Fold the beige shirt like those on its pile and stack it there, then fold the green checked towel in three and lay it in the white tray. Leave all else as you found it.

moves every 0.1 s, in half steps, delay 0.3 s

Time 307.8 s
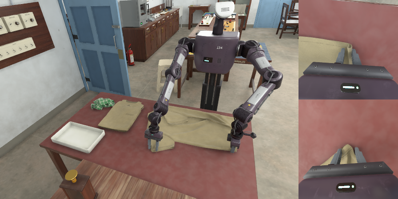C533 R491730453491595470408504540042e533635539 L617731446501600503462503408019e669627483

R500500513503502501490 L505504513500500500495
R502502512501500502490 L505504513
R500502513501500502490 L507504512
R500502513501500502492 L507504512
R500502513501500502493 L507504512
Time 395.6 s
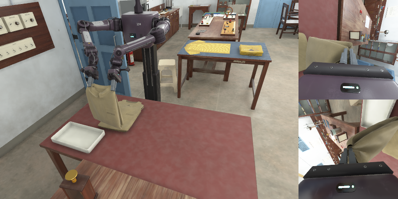C533 R391641511500555417521582554004e363566632 L433641496493556417480418447006e510575563

R508520516500498500500 L513520519
R509520524 L511518524
R509520524e501508497 L509520524e494506502
R508520523 L509522524
R508520523e496520506 L508520523
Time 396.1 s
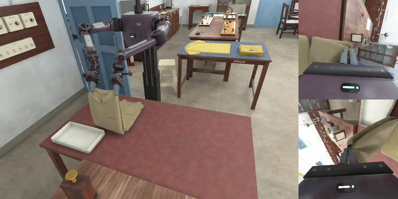C533 R394648512502555417518582554004e364570630 L436648497495556417482418446006e512579563

R510524526e491528510 L512524526
R511526530e493524509 L513524529
R512526532 L512526532
R512526532 L514526531
R514526531 L514528531
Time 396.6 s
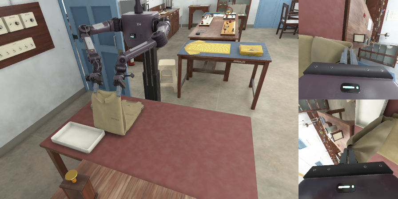C533 R396655518502555417519582554004e362574633 L438655503495556417482418446006e513581563

R514526531 L514528531
R512528532e496526508 L514526531
R512528532e494534513 L513526529
R511526530 L511526530
R511526530 L512526532
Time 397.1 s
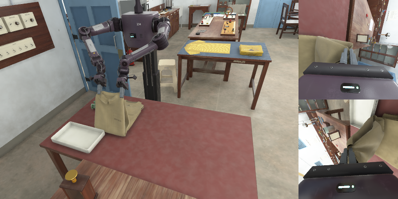C533 R399663526502555417518582554004e360579635 L441663512495556417482418446006e515586564

R512528532 L512528532
R512526532 L514528531
R513526529500502500500e500522506 L513526529500500500500
R512524527e500532511 L512524527e492508503
R507514519e501526508 L507514519
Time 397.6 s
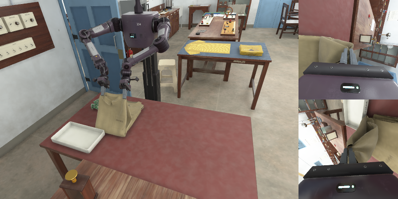C533 R402671534502555417518582554004e359584638 L444671520495556417482418446006e515591565

hold
hold
R503500501
hold
hold
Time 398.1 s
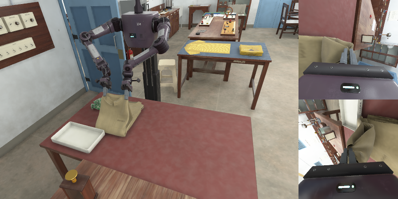C533 R403674538501555416519582554004e358589641 L445675523495556417481418446006e515592565

R506510517 L508510516
R510522528 L510522528
R512528532 L512526532
R511526530 L511526530
R514528531e502532512 L514528531
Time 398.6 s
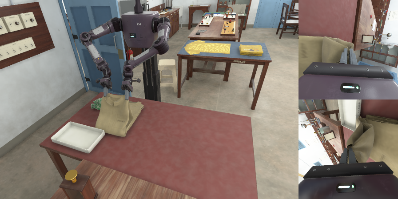C533 R404677541501555417519582554004e358590641 L446678526495556417481418446006e515594566

R513526529 L514528531
R512528532 L513528529
R511526530 L511526530
R512528532e506528511 L512528532
R511528530e506534517 L512528532
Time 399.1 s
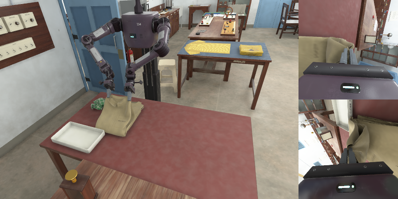C533 R407685549501555417519582554004e359596644 L449686534495556417481418446006e515599567

R511528530 L511528530
R511526530 L511528530
R511528530e509528512 L513528529
R512530532e509534518 L513526529
R512528532e509528514 L511526530500502500500
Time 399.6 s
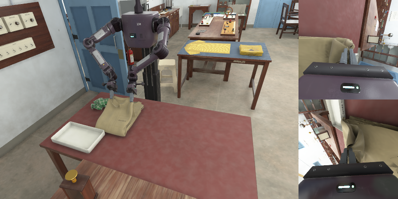C533 R409693557501555417519582554004e360603647 L452694542495556417481418446006e514604570

R511526530 L512528532
R511528530 L511528530
R511528530 L513528529
R513526529e510526511 L513526529
R514524531e511530519 L513524529
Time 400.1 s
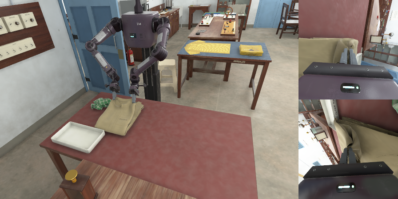C533 R412702565501555417519582554004e362611651 L454702550494556417481418446006e512609572

R512524532 L514524531
R512524532 L512524532
R514524531 L512524532
R511524530 L513524529
R513524529 L513526529
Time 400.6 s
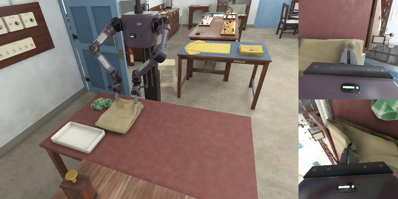C533 R415709573501555417519582554004e365617654 L457710558494556417481418446006e510614576

R512522527 L512522527
R507514519e509516512 L510512520
hold
L501500502
hold
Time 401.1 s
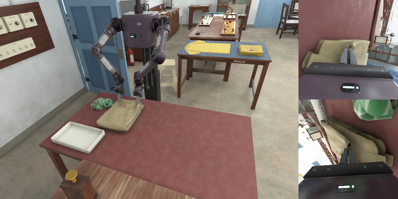C533 R418715580501555416519582554004e368622657 L460716565494556417481418446006e509618579

hold
hold
R502500506 L506500504
R503502509498500501500 L508502505498500501500
R504504511 L509502507
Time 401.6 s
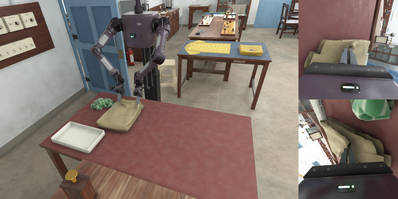C533 R418716580501555416519582554004e368622657 L460716565494556417481418446006e509618579

R503502509496500501514 L507502508498500501506
R501498504499500503508 L506498504
R499492498501500502520 L504494499500500500518
R499490496 L502492495
R500490496 L499490496
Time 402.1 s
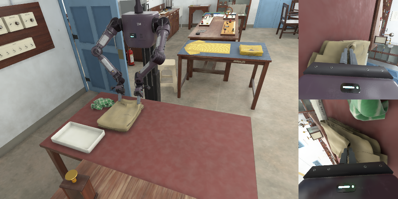C533 R418716582501554416518583553006e369623658 L461716566494555416481417447006e509619580

hold
R501496502
R507496512 L506496511
R510494522 L510494522
R512494527 L512494527
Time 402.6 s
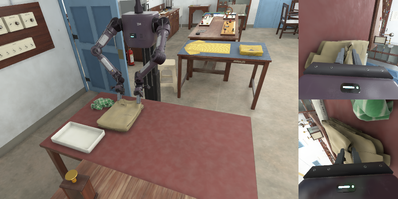C533 R417715581501554416518583553024e368622658 L461715565494555417481417447024e510618579

R512494527 L512494527
R513494525 L512494526
R513496525 L512496526
R512496526e502508518 L512496526
R512494526e502510523 L513494525
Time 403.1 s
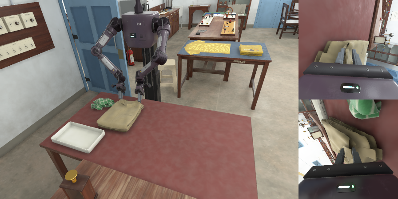C533 R420713587501554416518583553024e368623660 L464713572494555417481417447024e513620580

R512494527 L513494525
R512492526500500500503 L512492526498500501503
R510480520 L508480521
R507464514498500501505 L507466514500500500505
R507452514e485488523 L509454514
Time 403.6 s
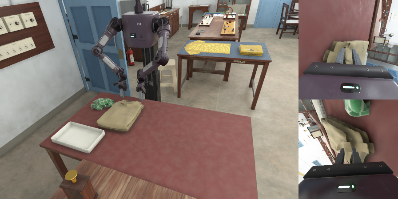C533 R423712594501554416518583553024e368625665 L467712579494555416481417447024e516623581

R510448515e483488528 L509448518e541506502
R508450516 L508450516
R507460514 L507460512
R505476507 L503476508
hold
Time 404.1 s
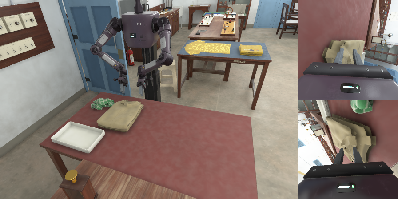C533 R425700598501554416518583553029e364621670 L468700583494555417481417447029e526623581

hold
L503500501
hold
hold
R503500503
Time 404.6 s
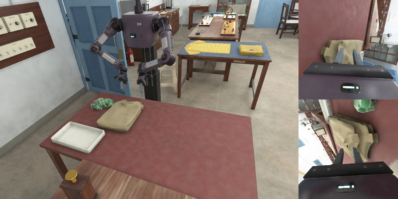C533 R425697599501553415518583553029e363620671 L468697584494555416481417447029e528623582

R503500503
hold
hold
R502510495506506498500 L495512498505504502503
R501522487509512497504 L490524495510510505504
R501532480512518498500 L486534492515514505500
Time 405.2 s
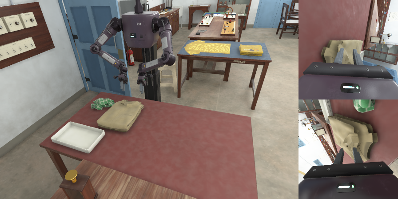C533 R425697599501553415518583553029e363621671 L469697584494555416481417447029e528623582

R501538478516520498506 L486540490517516505506
R501538478516520496500 L484542491518516504500
R501536480516520496500 L484540491518516504500
R503532484514516497500 L488534492516514503500
R503524486510512498500e515508484 L493526494514510503500
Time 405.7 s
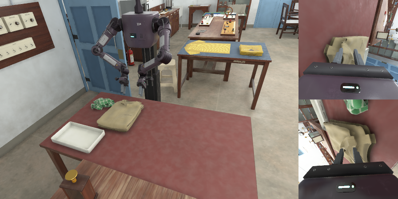C533 R425705594491562422528576558035e368626668 L465706582482563425478423440035e514612574

R502514493506508500500 L497514497507506502500e475474496
hold
hold
hold
hold
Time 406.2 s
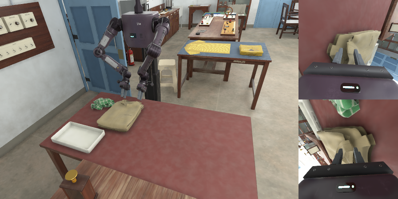C533 R425712590483570430537570561035e372628665 L462713579474570434473429435035e502603572

hold
R500498500
R500498500 L498498501
hold
hold
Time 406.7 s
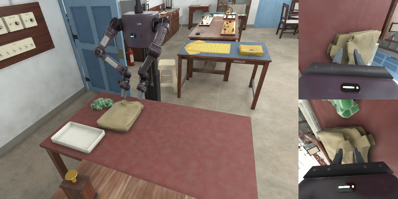C533 R425712590483570430537570561035e372628665 L462713579474570434473429435035e502603572

hold
R500504496 L501506497e500498496
R499510492 L497512492e508502497
R498516488 L495514487e516506496
R497518486 L494516485e518508498
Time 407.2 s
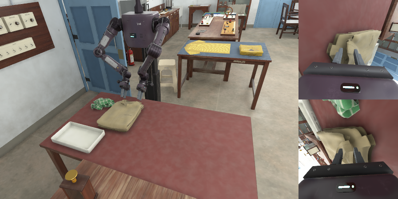C533 R425713590483570430537570561035e372628665 L462714579474570434473429435035e503603572

R499520485 L494518485e515508499
R499518485 L493518486e509508501
R498516488 L494516485e505506502
R497514491 L494514483e499504503
R498512490 L494512485
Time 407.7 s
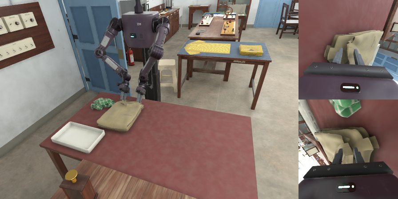C533 R424718586483569430537570561035e374630663 L460718575474571434473429435035e507606572

hold
hold
R497510491500498500493 L494512485501500502495
hold
R497510491499500498500
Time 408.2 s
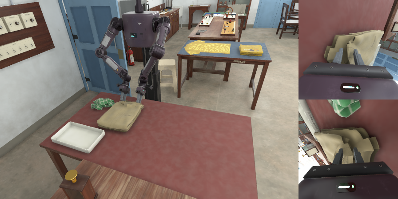C533 R424718585483570430537570561033e375630663 L460719575474571435473430434034e508606572

hold
hold
R500506496500500500503
R501506497500500500494 L498508494498500501494
hold
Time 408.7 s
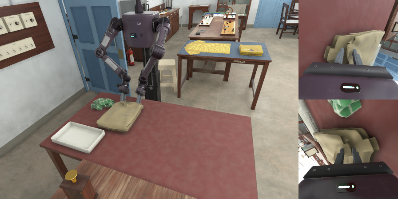C533 R423719584484570431537570562026e374630663 L459719574474571435473430434028e507606572

hold
hold
R501506497498498501490
R501502497498500501500
R501500497500500500495 L499504496499500503493
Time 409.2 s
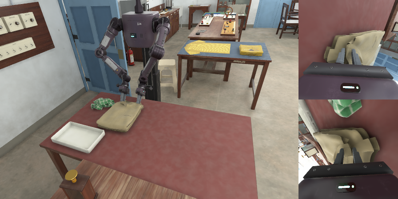C533 R424720585483570431537569562019e375630663 L459720573474571435473430434021e507606572

hold
L499504496500500500500
hold
hold
hold
